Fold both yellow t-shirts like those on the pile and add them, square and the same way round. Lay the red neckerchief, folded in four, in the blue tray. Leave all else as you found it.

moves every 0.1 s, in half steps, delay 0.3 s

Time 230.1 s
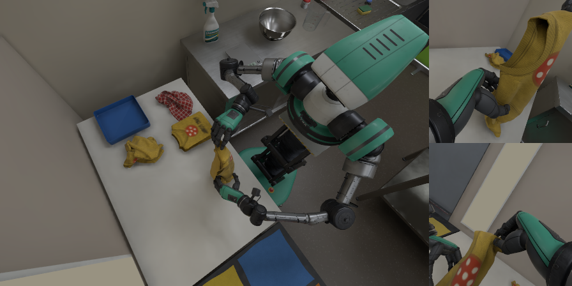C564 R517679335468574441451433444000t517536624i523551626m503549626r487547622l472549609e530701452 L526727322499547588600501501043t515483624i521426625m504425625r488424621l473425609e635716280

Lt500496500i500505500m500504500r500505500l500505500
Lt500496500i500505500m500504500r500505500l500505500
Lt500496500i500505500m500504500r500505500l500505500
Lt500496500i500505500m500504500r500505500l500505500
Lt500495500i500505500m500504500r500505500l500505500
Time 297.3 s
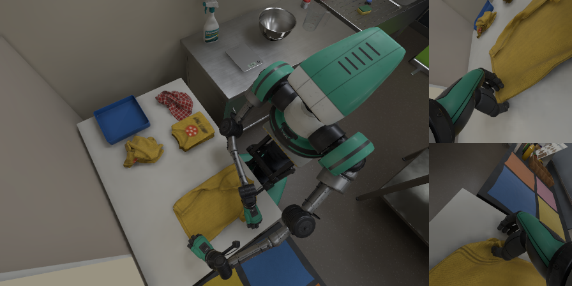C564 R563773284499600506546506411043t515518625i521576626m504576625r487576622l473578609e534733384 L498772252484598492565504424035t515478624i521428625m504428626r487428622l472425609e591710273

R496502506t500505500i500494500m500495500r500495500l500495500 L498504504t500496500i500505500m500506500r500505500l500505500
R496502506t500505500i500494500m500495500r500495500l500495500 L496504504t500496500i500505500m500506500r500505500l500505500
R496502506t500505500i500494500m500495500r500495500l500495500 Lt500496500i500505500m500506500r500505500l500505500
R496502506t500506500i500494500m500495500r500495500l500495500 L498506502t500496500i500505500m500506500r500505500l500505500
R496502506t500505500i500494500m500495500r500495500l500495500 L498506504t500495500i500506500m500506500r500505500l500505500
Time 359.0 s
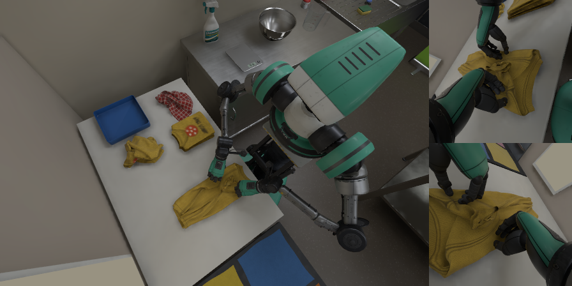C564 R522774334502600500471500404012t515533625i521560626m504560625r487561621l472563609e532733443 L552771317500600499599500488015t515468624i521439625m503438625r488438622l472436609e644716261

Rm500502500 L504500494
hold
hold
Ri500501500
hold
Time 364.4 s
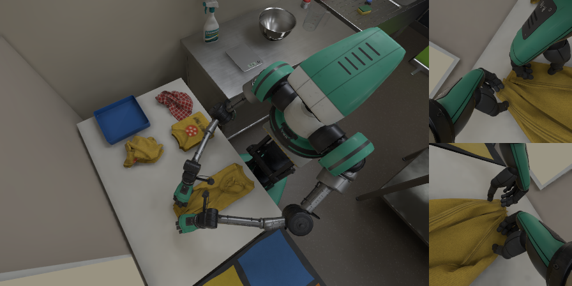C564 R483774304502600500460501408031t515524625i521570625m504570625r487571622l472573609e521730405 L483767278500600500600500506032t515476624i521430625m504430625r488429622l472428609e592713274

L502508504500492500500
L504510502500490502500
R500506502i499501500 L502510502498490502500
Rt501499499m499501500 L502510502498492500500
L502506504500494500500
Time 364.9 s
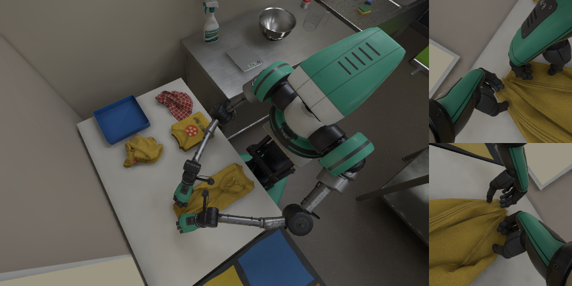C564 R483774303502600500460501408031t515524625i521570625m505570625r487571622l472573609e521730405 L483769279500600500599500511032t515476624i521430625m504430625r488429622l472428609e592714275

L502504502
Rm500501501 L500502500500498500500
Rt500503500i500499500m500500501r500495500l500495500 L500502500
Rt501509499i500496500m500498500
Rt501514497i500493499m500497499r500496500
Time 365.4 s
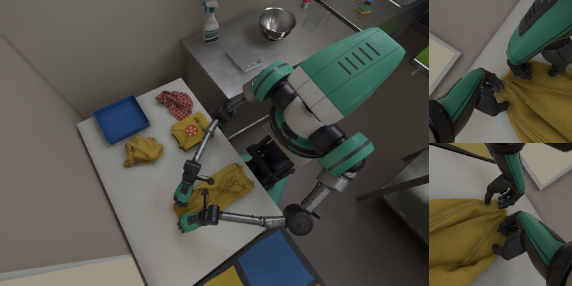C564 R483774303502600500460501408032t515523624i521570625m504570625r487571622l472573609e521730405 L484770279499600500599501516032t515476624i521430625m504430625r488429622l472428609e593715275

Rt501511498m500497499r500497500l501497500
R500506502t500503500m500498500r500497500l501497500 Lm499500500
R500506502t499497501i500499500r500497500l500497500
Rt499496501r500497500l500497500
Rt499496501i500501501
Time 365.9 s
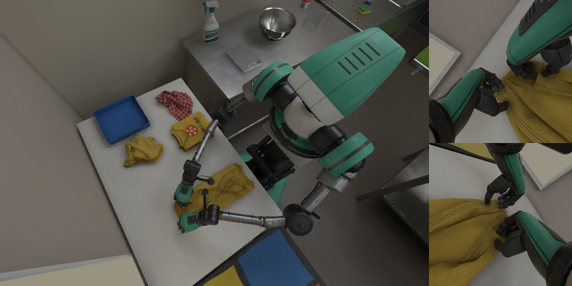C564 R483775303502600500460501408015t516535622i521564624m504566624r487564622l473566610e521730405 L484770279499600500599501516032t515476624i521430625m504430625r488429622l472428609e593715275

Rt500496501
R500508502m500500501 L500502498
Rr500499500l500499500 Lm501500500
R500506502 L500502500
hold
R500508502t500498501 L498504500
hold
L500502500
Rm500499500r500499500l500499500
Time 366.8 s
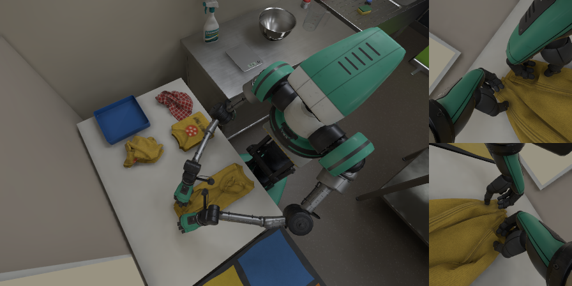C564 R483774303502600500460501408019t515530624i521564625m504565625r487561622l473562609e521730405 L484771279499600500599501516032t515476624i521430625m504430625r488429622l472428609e593715275

R500506502
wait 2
Lt501500500m499500500
hold
L502502496
L504502494
R500508502 L506502490500502500500
L508502488m500499501
L510502486502502498500t499500501
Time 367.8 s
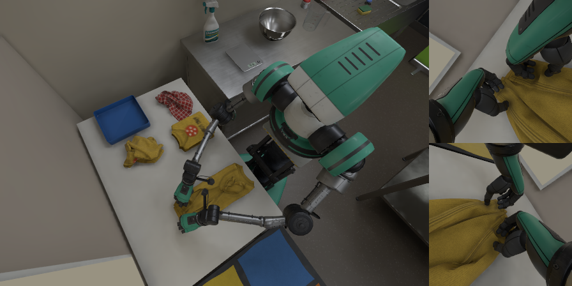C564 R483774303502600500460501408019t515530624i521564625m504564625r487560622l473561609e521730405 L484771278499600500599501516031t516476624i521430625m503430625r488429622l472428609e593716275

R500506502 L510502486502504498500m501499501
L510502486
L510504486500502500500t499500500
R500508502 L510504486500502500500
L509502484
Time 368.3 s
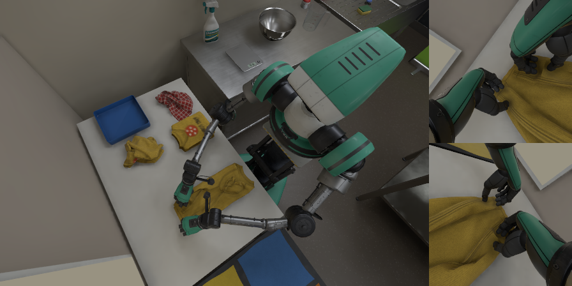C564 R483774303502600500460501408019t515530624i521564625m504564625r487560622l473561609e521730405 L486771276500600500599500514031t516476625i521430625m504430625r488429622l472428609e595715273

L508502486500502498500t499501499m499500500
L508504488t499501499
L506502492500502498500t500501500
L504502494
hold
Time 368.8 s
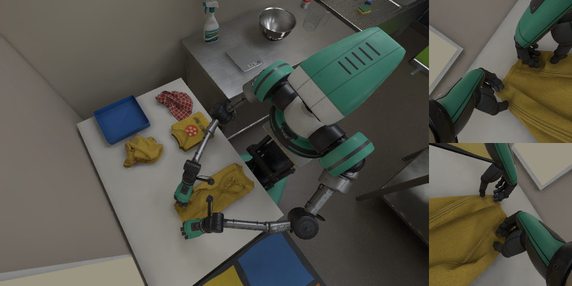C564 R483774303502600500460501408019t515530624i521564625m504564625r487560622l473561609e521730405 L488771272500600500599500513031t515476625i521430625m504430626r488429622l472428609e597715272

L500502496500500500500i500501500
hold
hold
hold
R498500504 L500496498502500500500i500499500m500499500
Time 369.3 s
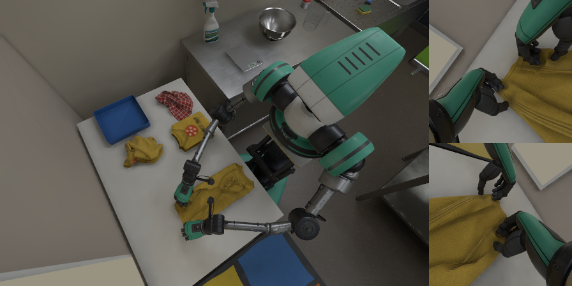C564 R483774303502600500460501408019t515530624i521564625m504564625r487560622l473561609e521730405 L489771271500600500599500511032t515477625i521430625m504430625r488429622l472428609e598715271

R498492504500502498500t500497500i500502500m500502500r500503500l500503500 L500488498504500502500
R498482502498502496500t500495500i500504500m500504500r500508500l500508500 L500480500504500502500m500499500
R498476500496502494500t500495500i500505500m500506500r500509500l500508500 L502476502506500502500
R496478500496502494500t500496500r500508500l500508500 L500482504506500504500
R494488498496502496500 L500492504506500504500
R486494490496502496500 L500498508506500502500
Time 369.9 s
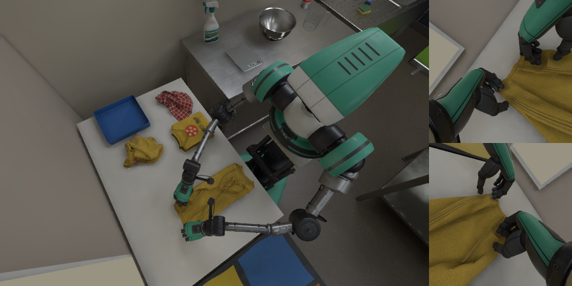C564 R483773304503600499459501409024t515527624i521566625m504566625r487563622l473565610e521730405 L489769271499600502599500511032t515477625i521430625m504429625r488429622l472428609e599715270

R479498483498502496500 L498498510506500502500
R473498479498502496500 L498500512504500502500
R473498479496502496500 L498500514504500502500
R482500487 L500502510504500502500
R490502494 L500504506
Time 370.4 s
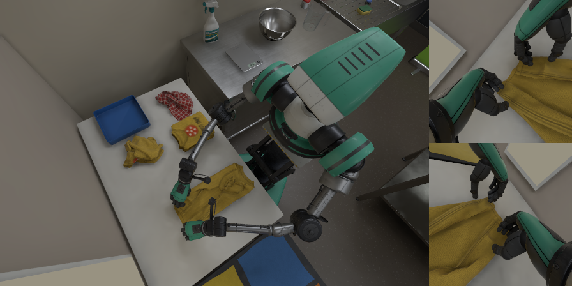C564 R479770301508600496457500409032t515523624i521570625m504571625r487571622l473573610e520727401 L489766273497600508599502512033t515477625i521429625m504429625r488429622l472428609e600715270

R496510498498502500500 L500508502
R500516498 L500514502
R500518500 L500516500
R500514502 L500512500
R500508502
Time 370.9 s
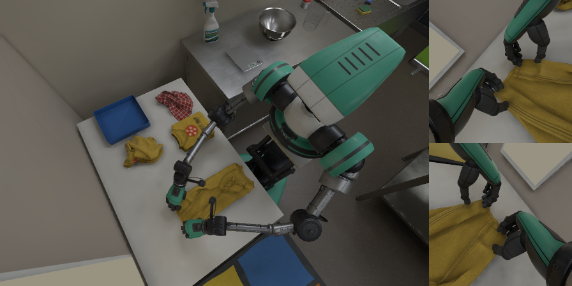C564 R476771298510599494457499410032t515523624i521570625m504571625r487571622l473573610e520726398 L489767275496599510599503512033t515477625i521429625m504429625r488429622l472428609e600716270

hold
hold
hold
R500500500 L500502500
R500502500 L500504500
R500504500 L500506502
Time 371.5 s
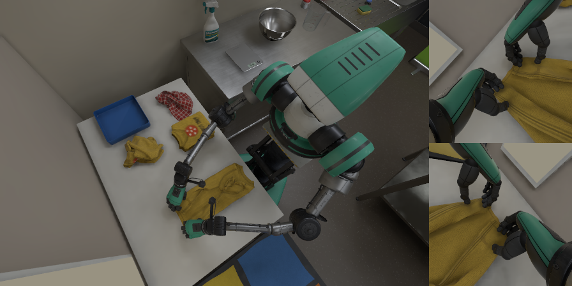C564 R476774298510599494456499410032t515523624i521570625m504571625r487571622l473573610e520727398 L489770275496599510599503512033t515477625i521429625m504429625r488429622l472428609e600717271

R502506500 L500506502
R502506500 L500506500
R502506500 L500506500
R500506500m500500501 L500506500
R500506500t500500501i501500500 L500506500
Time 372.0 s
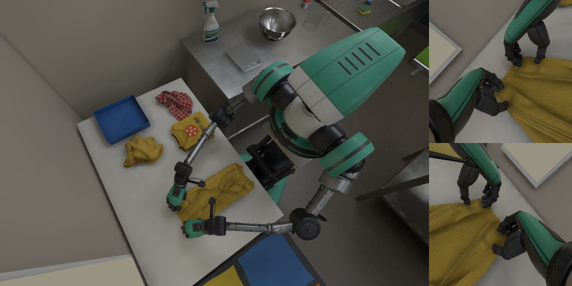C564 R476774298509599493456498410032t515523624i521570625m504571625r487571622l473573610e521727398 L489771275495599510599503512032t515477625i521430625m504429625r488429622l472428609e600717271

R500508500 L500508500
Lt501500499
Ri500501500
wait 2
R502508500 Lt500498500i500501500r500504500l500504500
Lt500493499i500504499m500501500r500505500l500505500
Ri500500501 Lt501489498i500506499m500502500
R500508500 Lm500502500r500503500
Rt500500499 L502506500t500497500l500502500
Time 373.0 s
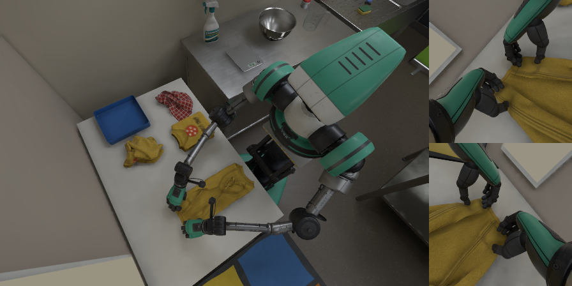C564 R476774298509599493456498410032t515523625i521570625m504570625r487571622l473573610e521727398 L489771275495599510599504512031t515476624i521430625m504430625r488431622l472430609e600717271

Rm501500501 Lt499501501m500501500r500503500l500503500
Lt499503501i500500501
Lt499503501m500501501
Ri500501499m500501500 Lr500502500l500501500
Ll500502500
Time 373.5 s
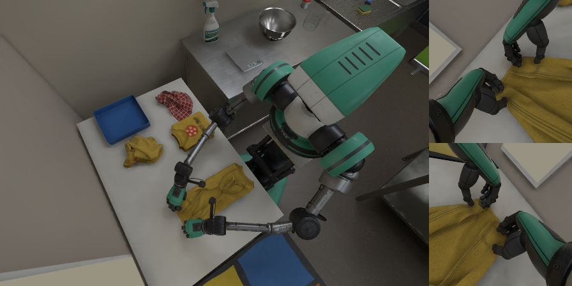C564 R476774298509599493456498410032t515523624i521570626m505570626r487571622l473573610e521727398 L489771275495599510599504512020t516469623i521435625m504433624r488436622l472435609e600718271

Lm500501501r500502500
Ri499501500
Rt500502500r500496500l500496500 Lt500501501r500502500
Rt501510498i500496499m500498499r500495500l500495500 Lt500496499i500503499m500502500l500501500
Rt502520495i500490498m500494499 L502508500t501485496i500508498m500505499
R502508502t503529490i500484496m500491498r500497500l500498500 L504508500t502475491i499514496m500508498
R502506504t502523491i500487496m500492498r500497500l500497500 L506508500t503474489i499514495m501508497r500501500l501501500
R502506506t501514494i500490497m500493498r500496500l500495500 L506508500i499513495m501507498r500502500l501502500
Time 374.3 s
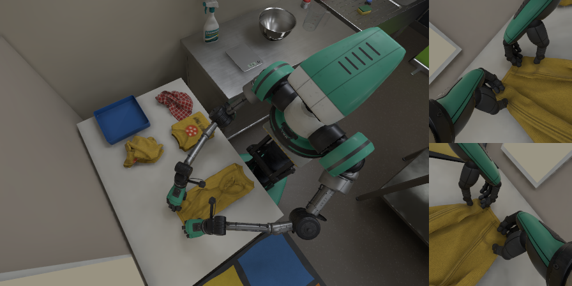C564 R476775298509599493456498410025t516528623i521568624m505569624r487567622l473569610e521727398 L489771275495599510599504512018t516468623i521437625m504435625r488440622l472438609e600718271

R502506506i499490497m500494499r500496500 L506508500t503481491m500507498r500503500l500503500
R502506506t501512495i499489497m500494499r500496500l500496500 L506508500i500514495
R502508506t501513495i500488497r500497500 L508508500t503480491i500515495m500507498r500502500l500502500
R502508506t501514494i500487496m500494499r500497500l500497500 L508508500r500502500
R502508508t501515493i500486495r500497500l500497500 L508510500t503479490i499516494m501508498l500502500
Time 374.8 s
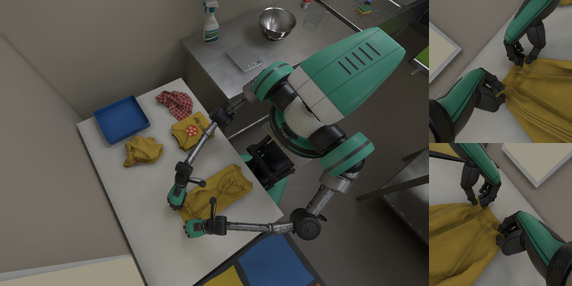C564 R477775299509599493456498410000t517545618i520561623m504560623r487561622l473563610e521728399 L489771275495599510599504511003t516458621i520441624m504440624r488442622l472440609e601718271

R504510508t501516493i499485495m500493498r500497500l500497500 L508510498i499517494r500502500
Rm500493498 L508510498t503479490l500502500
R502510506i499484495 Lt503478489m500509497r500502500
Rt501517491i500483494m500492497r500498500l500498500 Li499517493r500502499
Rt501518491 L504510498l500501500
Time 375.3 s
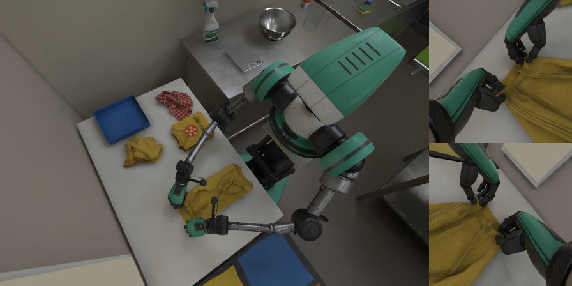C564 R477775300509599493456497410000t517545620i521561624m504559624r487557622l473559610e521729401 L491771276495599510599504511002t516458621i521441625m505441624r488444622l472443609e602718270

Ri499483494m501492497 Lt503477489i500518493m500509497r500502500
hold
Rm501491497r500499500l500499500
Rt501519491i499482493 Ll500501500
Rr500499500 Lm501510496r500502499
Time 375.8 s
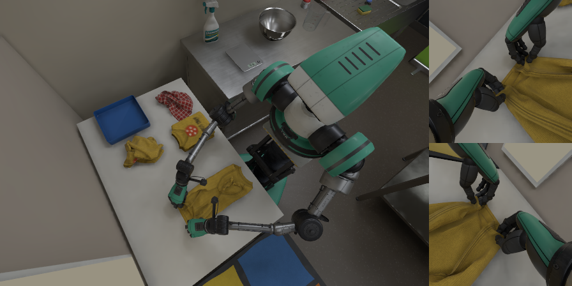C564 R478775300509599493456497410000t518545620i521560625m505558624r487555622l473557610e521729401 L491771276495599510599504511002t517458622i522441626m504441625r488446622l472445609e602718270

Lt502476488
Rt501520490m500491497r500499500l500499500
hold
R500508504i500481493 L504508498i498519492
R500504504504500498500 L504504500
R502496504r500499500 L506496500502500496500
R504486504504502498500t501521490m500491496l500499500 L506486502
R504476506m500491496 L506478502500500496500
R504470506502502498500i498480492m500491496r500499500 L506472502
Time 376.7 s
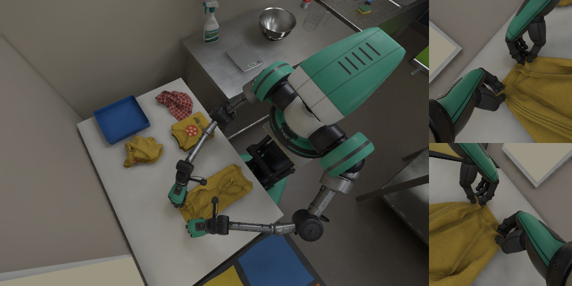C564 R478774300510599494456499410000t518545621i522560626m504557625r487553622l473555610e521728401 L492771276496599510599503511001t516457622i521441626m505441625r488448621l472446609e603718270

R504470504502502498500t501521489 L506472504500500496500
R504474502504502498500t501522489m501490496l500499500 L506476502
R504480502t500522489r500499500 L504480502
R504486502 L504486502502500498500
R502490502 L502490502
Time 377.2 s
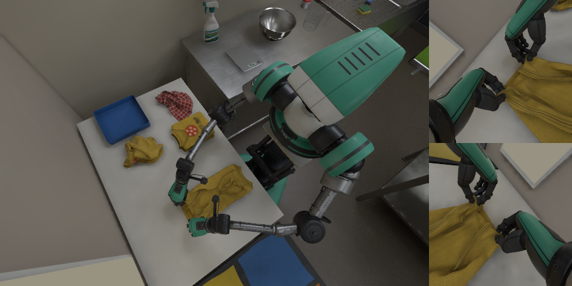C564 R479767302511599496454502411000t519545621i523560626m504556625r487552622l473554610e519727402 L493765276498599510599500511001t516457622i521441626m505442625r488448621l472446609e603716268

R500494500
R500498500
hold
hold
R504490504 L506490504
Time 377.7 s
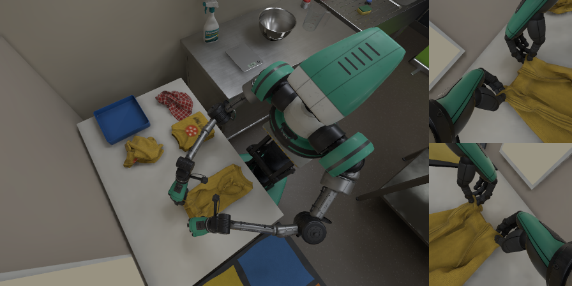C564 R479765302512599497454502411000t519545621i523560626m505556626r487551622l473553610e519727402 L494763277499599511599499511001t516457622i521441626m505442625r488448621l472446609e603715268

R510480506 L510478506
R516468509 L516468509498500500500
R520462513 L522462513
R525460517500502500500 L525460515
R527464517 L527462515
R529466519498500500500 L529464519500502500500
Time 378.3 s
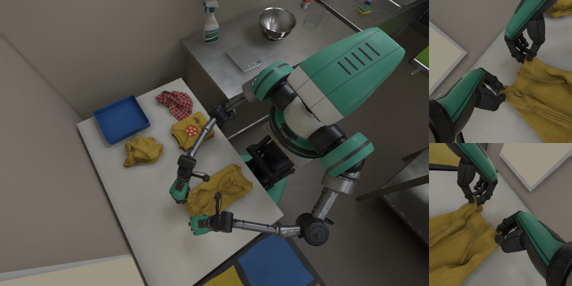C564 R482759304511599496454502411000t519545621i523560626m505556626r487551622l473553610e518727404 L497757279499599510599500511001t516457622i521441626m505442625r488448621l472446609e606714266

R529468519 L529468519500500502500
R533470521498500500500 L531470521500500504500
R535472523496500502500 L535472523500500504500
R537474525496500502500 L539476525500500504500e532490485
R537478527496500502500 L539478525500500504500
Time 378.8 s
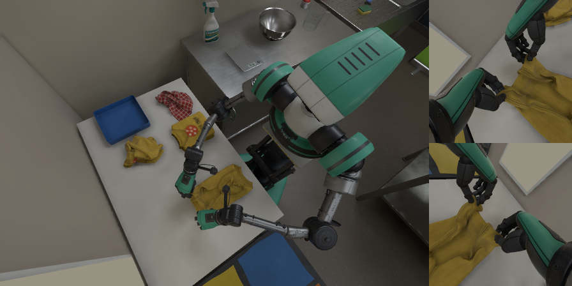C564 R489750309511599495453500412000t519545621i523560626m505556626r487551622l473553610e519728410 L504748283497599510599502511001t516457622i521441626m505442625r488448621l472446609e613713262

R539482527496500502500 L539482525500502504500
R541488527496498502500i496479492 L539486527500502504500
R541490527496498502500 L539488527500500504500
R541490527496500500500 L541490527498500504500
R541492527496500500500t502523488r500499500l500499500 L541494529498500506500
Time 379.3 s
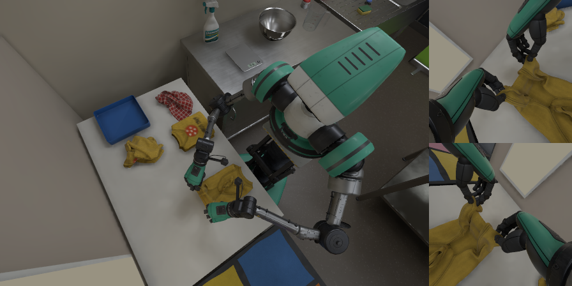C564 R497745315508599490453495412000t519545621i523560626m505556626r487551622l473553610e520730417 L513743289493599509599506511001t516457622i521441626m505442625r488448621l472446609e620711259

R541496527496500502500 L541496529500500506500
R541500529496500502500 L541500527500500504500
R543504529496500502500 L541504527500500504500
R541508527496500502500 L541510529500500504500
R541512527496498502500 L541512527500500504500
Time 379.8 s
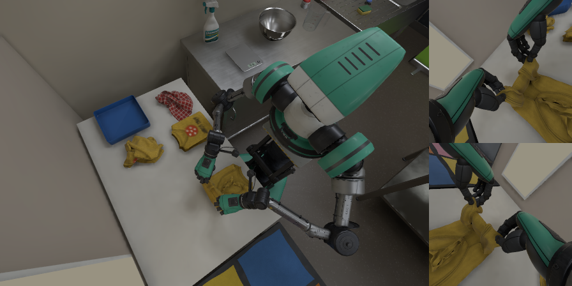C564 R509743323506599486453490412000t517545622i519560626m505556625r487550622l473552610e525733429 L525741297487599508599512511001t516457622i521441626m505442625r488448621l472446609e631711258

R539514527496498502500 L541514525500500504500
R539516527496500500500 L539516527500502504500
R537518525496500500500 L539518527500502504500
R537522525496500502500 L537522525500500504500l500501500
R537526525496500502500 L535526523500500504500
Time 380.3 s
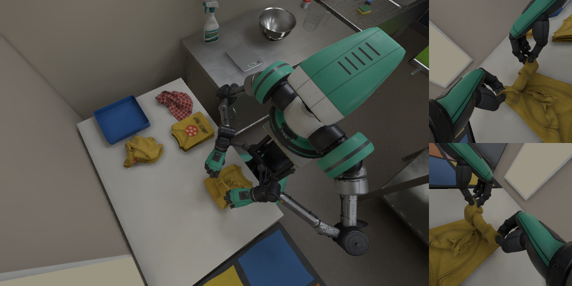C564 R519746330504598482453485413000t517545622i519560626m505556625r487550622l473552610e531734440 L535744304483598508598516511001t516457622i521441626m505442625r488448621l472446609e640712258

R535530523496500502500i501479491 L535530523500500504500
R531532521496500502500 L533532521498500504500
R531532519496500502500 L531534519498500504500
R529536519 L527536517500500504500
R525536517498500502500 L525538515500500504500
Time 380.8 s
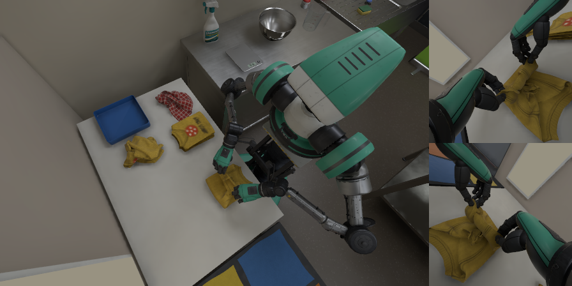C564 R528753336501597478454481414000t517545622i519560626m505556625r487550622l473552610e538734451 L544752310479597507597520511001t516457622i521441626m505442625r488448621l472447609e649713260

R520536513496500502500 L520536513500500504500
R518534511 L518532511e514502506
R512526508 L512526508500500502500e510500504
R508518506 L508518504e506500504
hold
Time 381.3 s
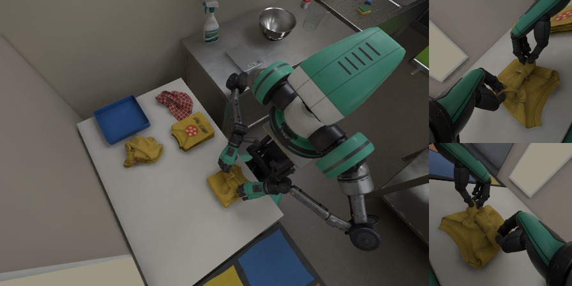C564 R534762341500597475454478414000t517545622i519560626m505556625r487550622l473552610e546732459 L550761314476597507597523511001t516457622i521441626m505442625r488448621l472447609e655714262

hold
R500500500 L500500500
hold
R500500500498500500500
hold
R498500500 L498500498
R496500498 L496500498 B498500500
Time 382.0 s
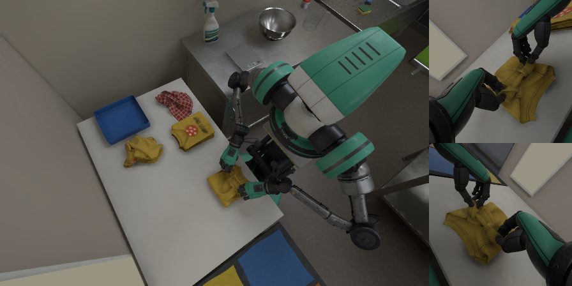C564 R535765341500597475454478414000t517545622i519560626m505556625r487550622l473552610e547732460 L551763315475597507596524511001t516457622i521441626m505442625r488448621l472447609e656714263

R494500496 L494500496 B497500500
R494498496 L494498496 B496500500
R492498494 L492498494 B494500500
R488500492 L488500492 B493500500
R488500492 L488500492 B492500500
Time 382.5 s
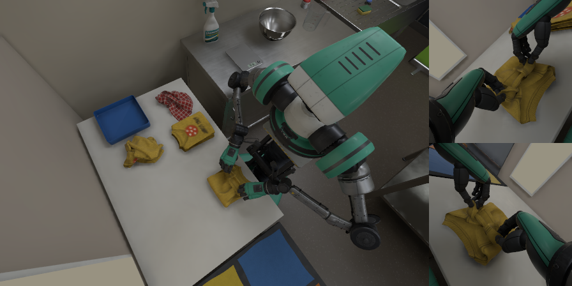C564 R535765341500597474454477414000t517545622i519560626m505556625r487550622l473552610e548732460 L551764315475597507596524511001t516457622i521441626m505442625r488448621l472447609e656714263

R484498491 L486498490 B491500500
R482498489 L484500489 B490500500
R482500489 L482500489 B489500500
R480500489500500502500 L480500487 B488500500
R480500487 L478498487 B487500500
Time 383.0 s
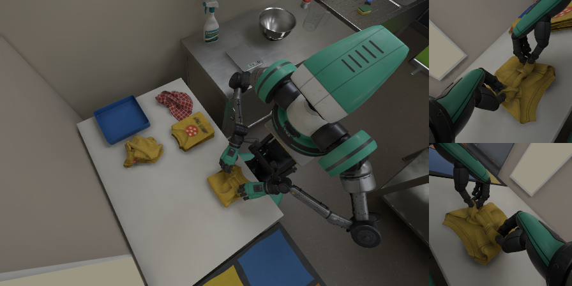C564 R535765341500597474454477414000t517545622i519560626m505556625r487550622l473552610e549733460 L551763315475597507596524511001t516457622i521441626m505442625r488448621l472447609e657715266

R477498485 L478498487 B486500500
R475498485 L475500483 B485500500
R473498485 L475500483 B484500500
R471500485 L473500483 B484500500
R473500483 L473498483500500502500 B484500500
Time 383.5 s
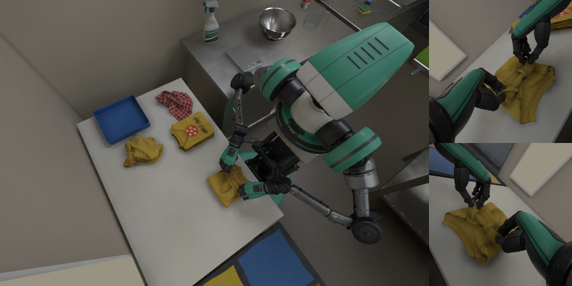C564 R535765341499597474454477414000t517545622i519560626m505556625r487550622l473552610e552734459 L551763315475597507596524511001t516457622i521441626m505442625r488448621l472447609e660716269

R471498483 L473500481 B483500500
R471498481 L471500481 B483501500
R471498483 L471498483 B483501500
R469500481 L471498481 B482500500
R469500481 L469500481 B482500500
